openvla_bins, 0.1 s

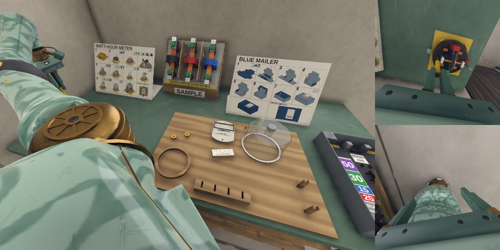R 216 839 467, -1 72 69, -13 69 -72, 110. L -544 -158 598, 0 71 70, -26 68 -69, 13. Base. Head 58 44. Camera 1368, 0 -72 -69

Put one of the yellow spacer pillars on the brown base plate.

128 128 128 128 128 128 255 128 129 130 128 128 128 1 128 128 128 128 128
